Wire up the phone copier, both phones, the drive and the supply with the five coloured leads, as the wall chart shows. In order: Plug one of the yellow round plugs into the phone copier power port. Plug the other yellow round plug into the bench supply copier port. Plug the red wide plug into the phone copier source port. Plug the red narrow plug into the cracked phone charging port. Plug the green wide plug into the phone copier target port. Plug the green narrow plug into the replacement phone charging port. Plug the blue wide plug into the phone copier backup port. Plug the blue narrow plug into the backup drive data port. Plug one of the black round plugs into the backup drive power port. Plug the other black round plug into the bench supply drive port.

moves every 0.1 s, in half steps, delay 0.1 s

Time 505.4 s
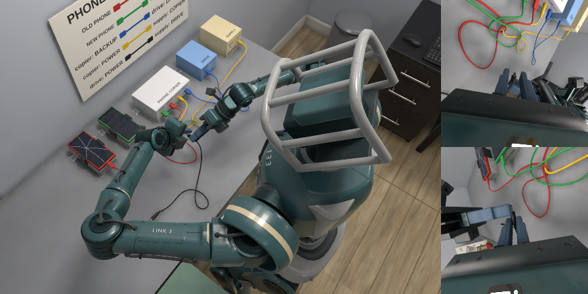C559 R493754408434567466543571556010e591726468 L488751414543571556542429557023e450694310

R503500509501500498500e501500498 L448464430492498509500e502466432
R508502524505500496500e513488506 L444480415486496517500e508460426
R517504550509500494500e526472515 L443494405483496522500e513464427
R528506581514500490500 L443500402482496524500
R535508603519500486500 L443502402480494523500
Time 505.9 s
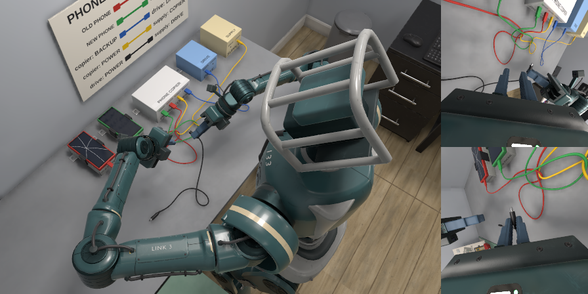C559 R494754414436570468544568559010e594723469 L474745395533580551549440563023e452686293

R537508611520500484500 L443500402479494524500
R538508612520500484500 L443500402479496524500
R537508614520500484500 L445500406480496523500e528488437
R538508612520500484500 L455500420483496518500
R538508612520500484500 L468500443488498514500
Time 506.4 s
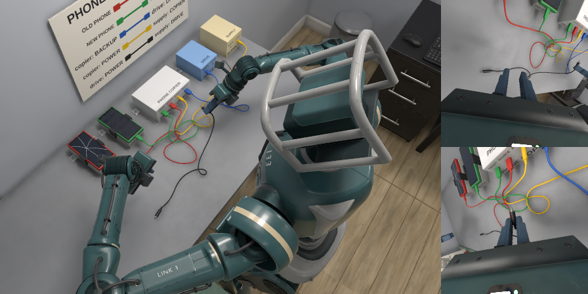C559 R504756442446582481552550569010e607712473 L459744370512592537556462574023e458683274

R539508615520500484500 L481500468492498509500
R539508615520500484500e521474502 L490500486
R537508614520500484500e516478501
R537510614520500484500e509484501
R535514613520500484500
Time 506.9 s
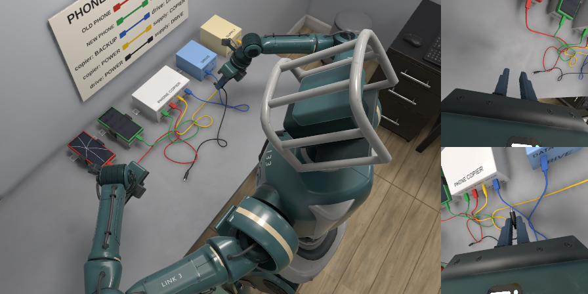C559 R515758472458591496557530576010e613706473 L454744362505595532557471577023e461683269

R532518615522502486500
R525522613522502486500
R520526610523500487500
R514526594519500489500
R509520569514500493500
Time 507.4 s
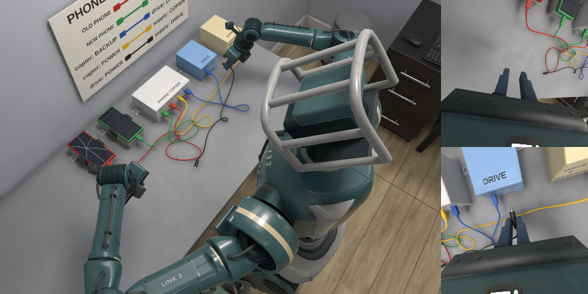C559 R523763501470595513560508580010e611706474 L454744362505595532557471577023e461683269

R503512538508500496500
hold
hold
hold
R500500500
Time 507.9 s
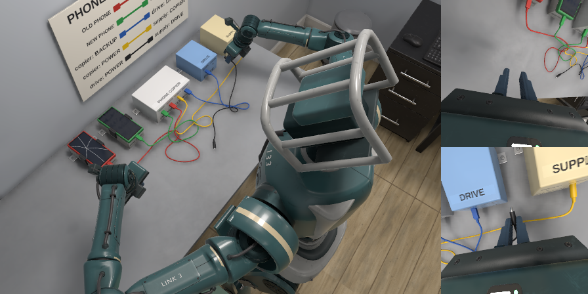C559 R524766511474595519560500580010e608707474 L454744362505595532557471577023e461683269

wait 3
R492504490
R484508477
R472514467
R467518466
R472522477
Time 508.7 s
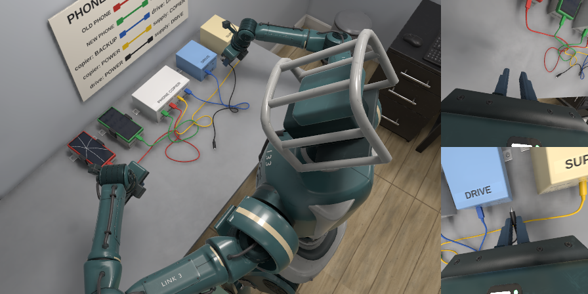C559 R521768507474595519560500580010e607708474 L454744362505595532557471577023e461683269

R479522491e477504502
R487514501
R491504503
R493500503
R492500504
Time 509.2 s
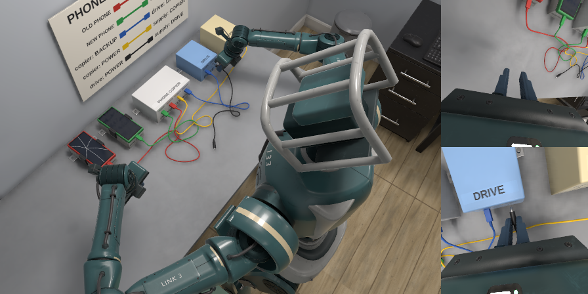C559 R516772504474595519560500580010e602709474 L454744362505595532557471577023e461683269

R491500506
R491500506
R491500506
R487500508
R485500512
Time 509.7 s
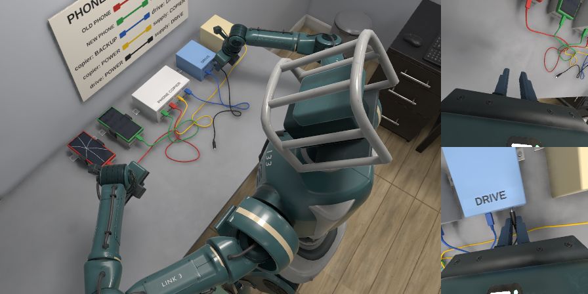C559 R514772505474595519560500580010e600710474 L455744361505595532557471577023e461683269

R482500512 L499502502
R482500512
hold
R488500507
hold
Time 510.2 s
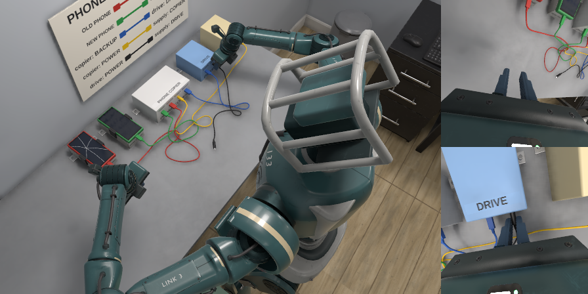C559 R513772507475595518560500580010e597710474 L455744361505595532557471577023e461683269

hold
R492500504
R496500502
R500500500
R501500498
R502500497
hold
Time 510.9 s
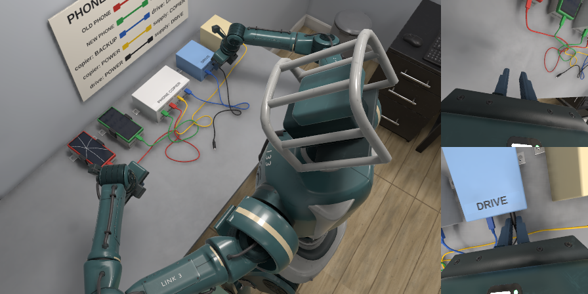C559 R513772507474595519560500580010e598710474 L454744362505595532557471577023e461683269

hold
R501500498
R500500500499500497512
hold
R500500500500500500500
hold
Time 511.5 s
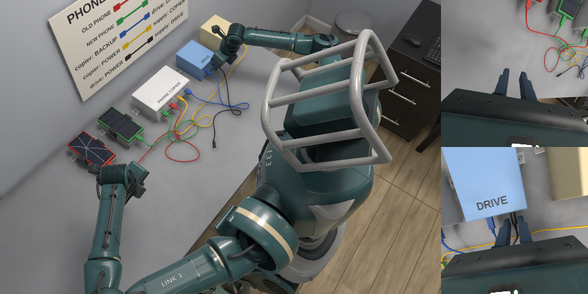C559 R513772506475595519560500580021e598710474 L454744362505595532557471577023e461683269

hold
hold
R505486496
R509470489500498500500
R512458474500492500500
R513458463501484498500
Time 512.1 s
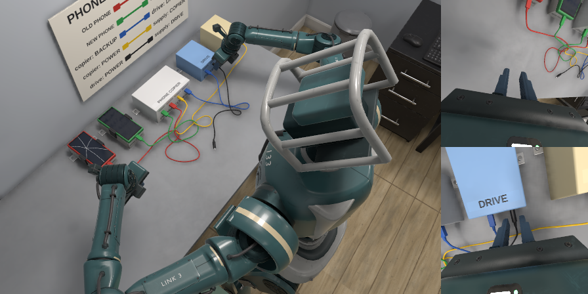C559 R514769506474595519559500580022e600709474 L454744362505595532557471577023e461683269

R508468455501474498500
R502482453499466497500
R496490452499462497500
R494492451501462498500
R496494449501462498500
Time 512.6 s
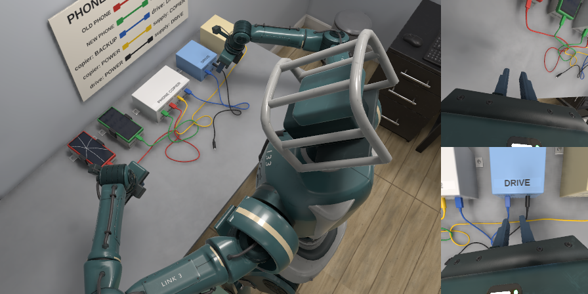C559 R515762494472595513538499592022e605706475 L454744362505595532557471577023e461683269

R497496447499462497500
R497496447501462496500
R494494448501462498500
R494494448501462498500
R497494447499462497500e492494502
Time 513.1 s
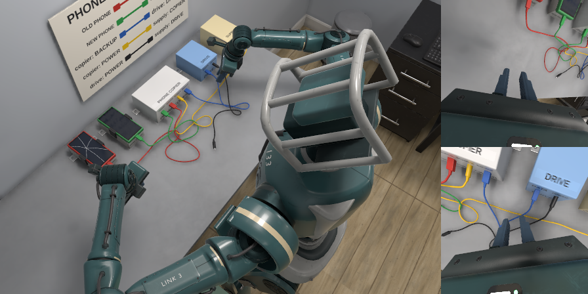C559 R514760481471596504504497600022e605706475 L454744362505595532557471577023e461683269

R497494447499462497500
R497494450501462498500
R497494450501462498500
R497494450501462498500
R497494447501462496500
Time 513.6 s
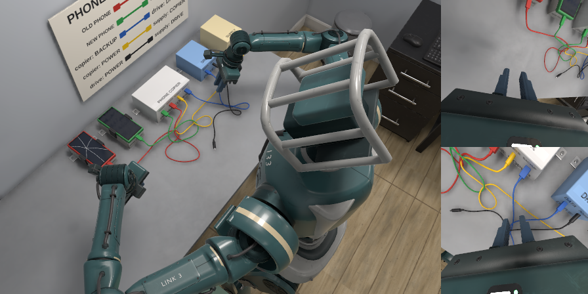C559 R513759467473596494470497595022e603706475 L454744362505595532557471577023e461683269

R497494447501462496500
R498494448501462498500
R497494450501462498500
R497494450501462498500
R497496450499464497500
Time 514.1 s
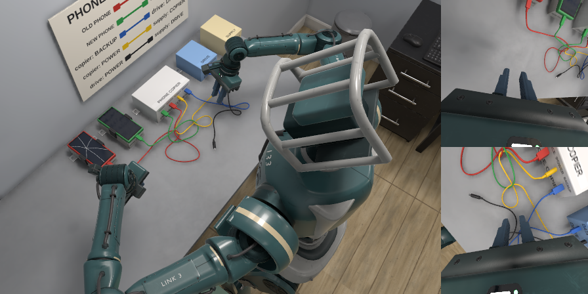C559 R512757454479597487439497579022e598707475 L455744362505595532557471577023e461683269

R499500451499464497500
R499502451501462498500
R499506454501462498500e471502497
R498508456501462496500e468500498
R499510458501462498500
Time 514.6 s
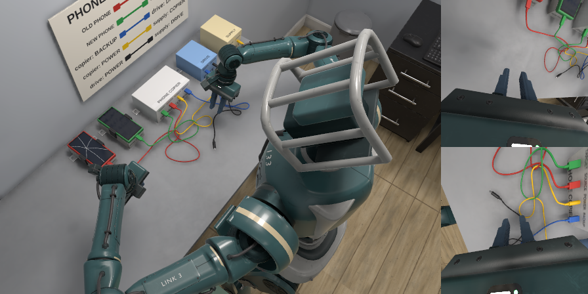C559 R512757441486597481416499554022e591708474 L454744362505595532557471577023e461683269

R498514460501462498500
R499520461501462498500
R500524464503464499500
R499526466503464499500
R499528466503462499500
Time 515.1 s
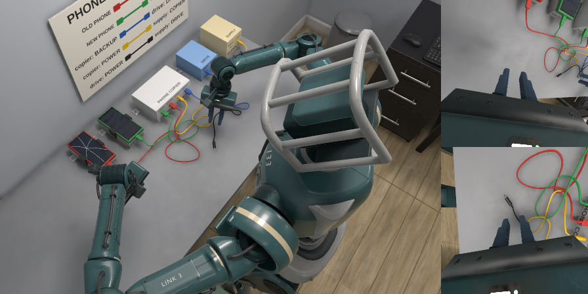C559 R511761431495598479402500522022e583710473 L454744362505595532557471577023e461683269

R499532468503462499500
R499532473502466501500
R499526480500474500500
R500516486500484500500
R500508493500492500500
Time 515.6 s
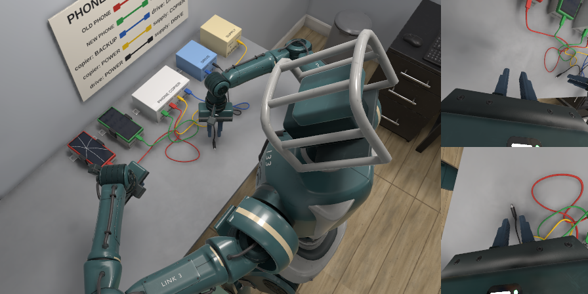C559 R511769423502598480400500491022e576714470 L454744362505595532557471577023e461683269

hold
hold
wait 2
R500510500
R501524498
R502540497502502501500
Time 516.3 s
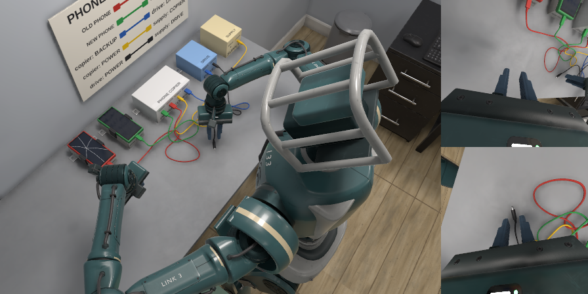C559 R511770422502598480401500487022e575715470 L454744362505595532557471577023e461683269

R503546495
R501540496
R501530498
R500516500
R500506500
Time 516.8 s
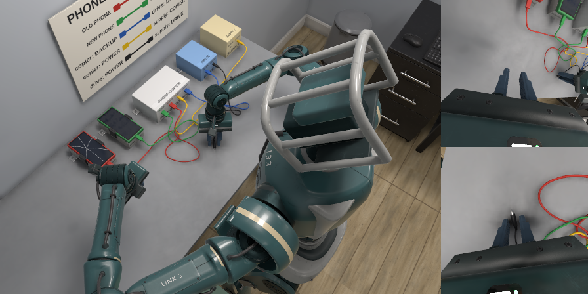C559 R511780421502598480401500488022e576719468 L454744362505595532557471577023e461683269

hold
R499502502500500500478
hold
hold
hold
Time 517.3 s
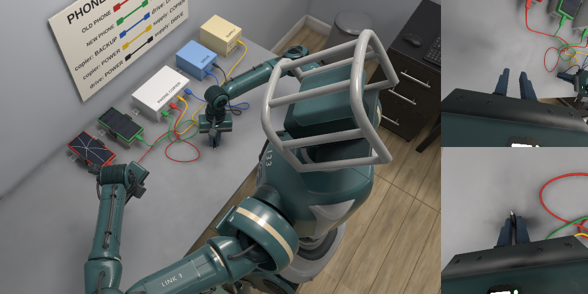C559 R512781421502598480401500488010e576719468 L455744362505595532557471577023e461683269

hold
R498502499500500500500
hold
hold
R500486500500502500500
R501468503500506500500e502480508
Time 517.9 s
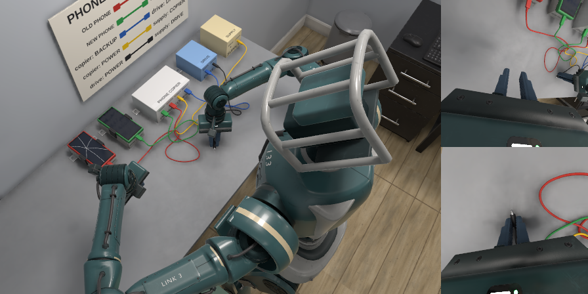C559 R511781421502598481401500488010e576719468 L455744362505595532557471577023e461683269

R502448511500516500500
R504440519500528500500
R508442524498536499500
R509450530498538499500
R511460541500540500500
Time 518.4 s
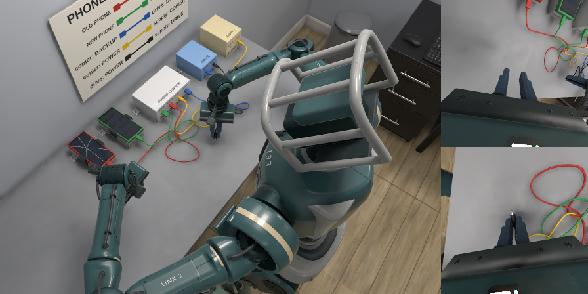C559 R512769425498598480400500507010e579713471 L454744362505595532557471577023e461683269

R514468550500540500500
R518478563500538500500
R520486571500538500500
R521492577500538500500
R521496577500538500500
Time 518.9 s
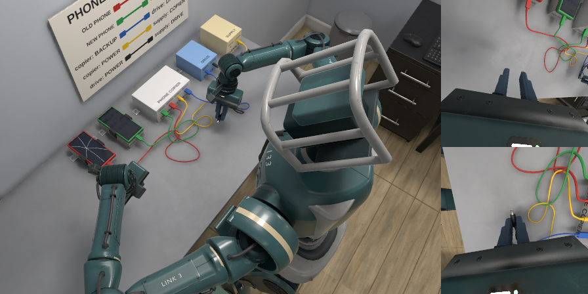C559 R516761439492598482409500541010e592709474 L454744362505595532557471577023e461683269

R519498575500540500500
R520500574500540500500
R522498572500538500500
R522498572500538500500
R520498574500538500500e534482499
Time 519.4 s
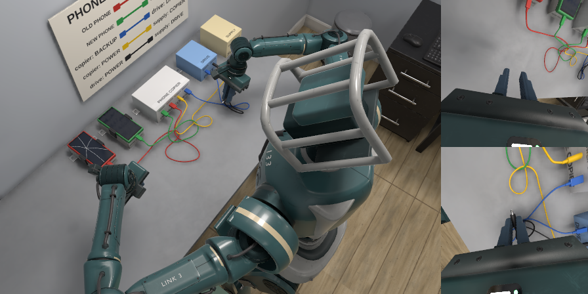C559 R522760458486598486429500571010e604706475 L454744362505595532557471577023e461683269

R522498575500540500500
R522498575500540500500
R522500575500538500500
R520498574500538500500
R520496574500538500500
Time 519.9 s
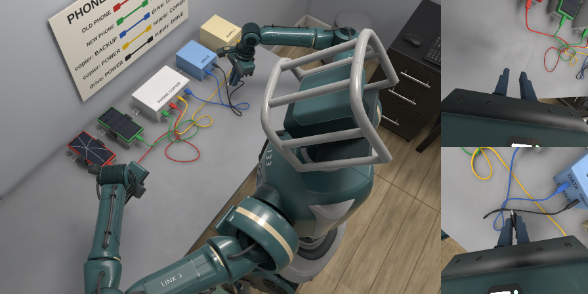C559 R528760478482598492458500591010e612703474 L454744362505595532557471577023e461683269

R522496575500540500500
R522498575500540500500
R522498572503538499500
R522498572503538499500
R520500574500538500500
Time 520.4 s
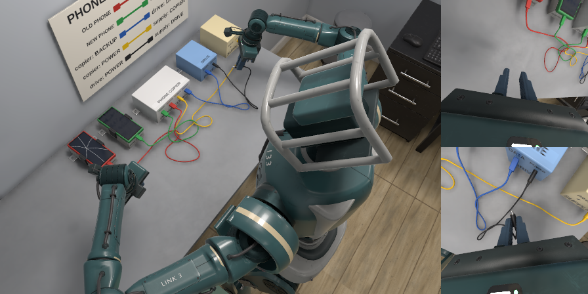C559 R534759497481598498493500600010e615702473 L454744362505595532557471577023e461683269

R519504575500540500500
R518508574500540500500
R516508573500538500500
R513512574500538500500e475500505
R512516573502538501500
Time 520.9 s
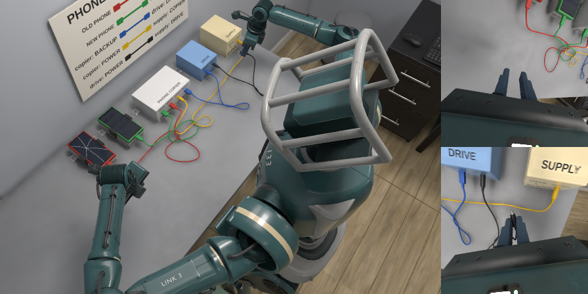C559 R539761517481598505528500596010e613702474 L454744362505595532557471577023e461683269

R510518572502538501500
R509520566500536500500
R506516552501528498500
R502512533503518499500
R502504516502508501500
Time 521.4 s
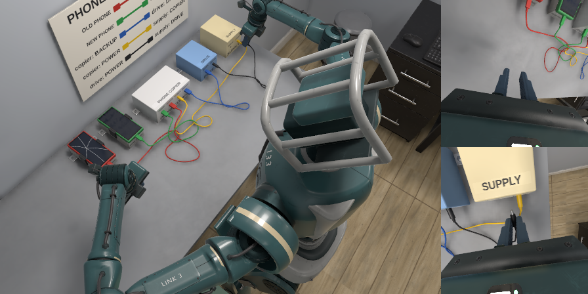C559 R542765534484598511557500582010e603704475 L454744362505595532557471577023e461683269

R501502506
hold
hold
hold
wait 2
R491502489
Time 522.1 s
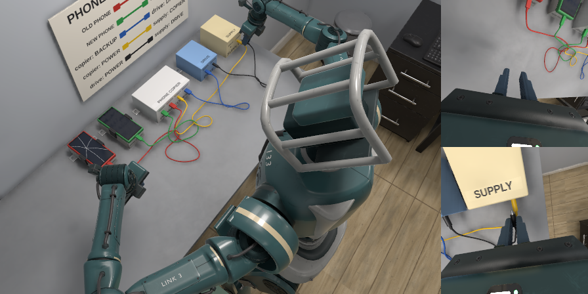C559 R542766536484598512560500580010e602704475 L454744362505595532557471577023e461683269

R481506478498502499500
R473512468
R467518466
R471524476
R478524490
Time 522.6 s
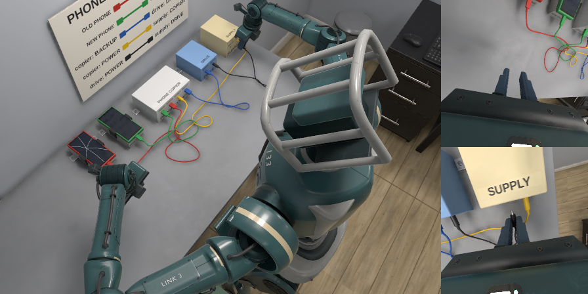C559 R536768530485598511560500580010e601706475 L454744362505595532557471577023e461683269

R487514498
R492504502
R494500506
R491500506
R491500506
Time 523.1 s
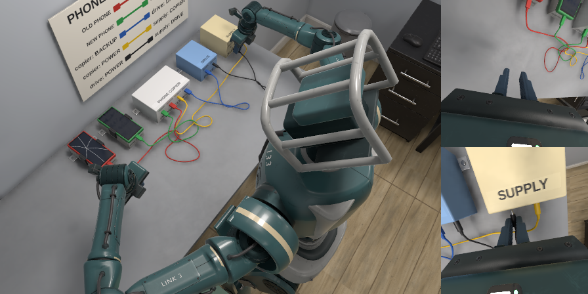C559 R533771529485598511560500580010e598707475 L455744362505595532557471577023e461683269

R491498506
R491498506
R486498507
R484500509
R482500509
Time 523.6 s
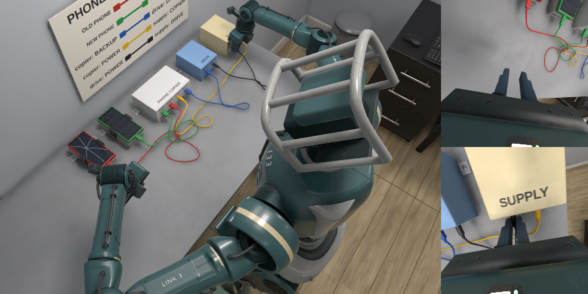C559 R531771531486598511561500580010e594707475 L455744362505595532557471577023e461683269

R482500509
R482500509
hold
hold
hold
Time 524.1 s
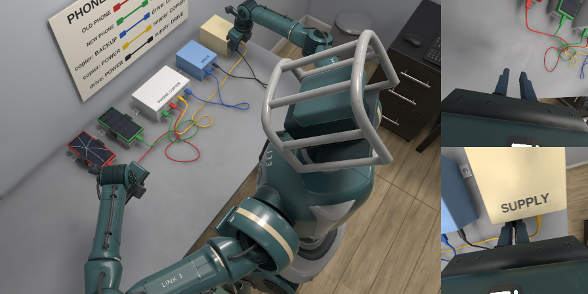C559 R530771532486598510561500580010e591708474 L455744361505595532557471577023e461683269

R486500507
R484500506
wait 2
R488500504
R493500503
R497500501
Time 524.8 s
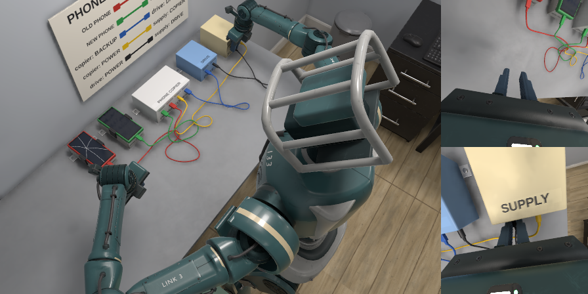C559 R530771532486598511561500580010e591708474 L455744361505595532557471577023e461683269

R501500498
hold
R501498498
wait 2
R501500498
R500500500500500500512
hold
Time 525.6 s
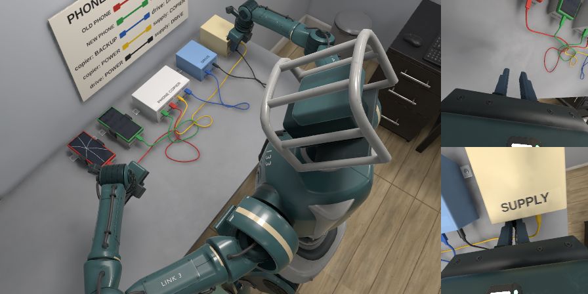C559 R530772532485598511560500580010e593708475 L454744362505595532557471577023e461683269

hold
R500500500
hold
hold
R504488498
R507472493
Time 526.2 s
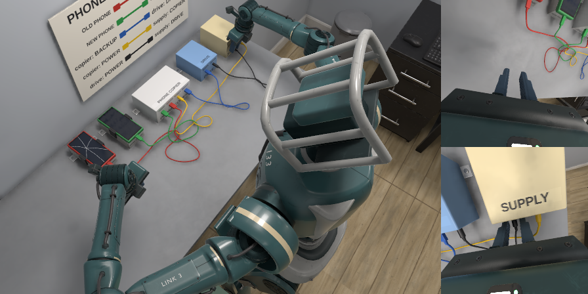C559 R530771532485598511560500580022e593708475 L454744362505595532557471577023e461683269

R518452476e543474507
R526442457
R535446437
R539460420
R540468411
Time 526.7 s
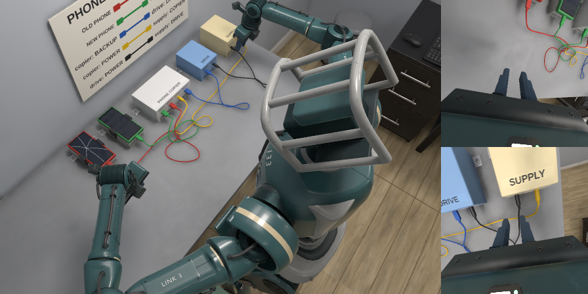C559 R536759521485598512560500580022e606702475 L454744362505595532557471577023e461683269

R539470409
R539470409
R539472409
R539472413498498499500
R534474420
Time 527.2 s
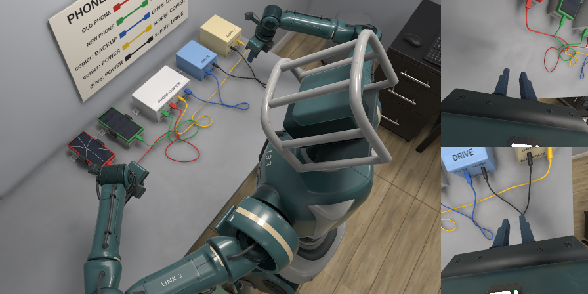C559 R546751498484598512560499580022e625697471 L454744362505595532557471577023e461683269

R526480440
R517488461
R508494481
hold
hold
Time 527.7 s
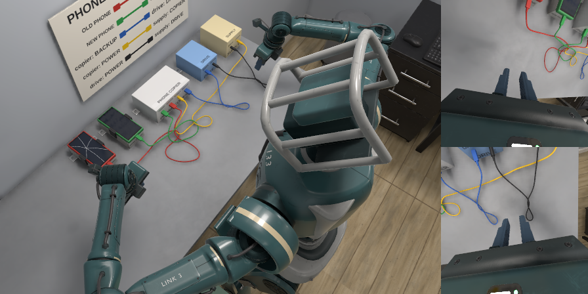C559 R551747486485598512560500580022e633693467 L454744362505595532557471577023e461683269

hold
hold
hold
hold
hold
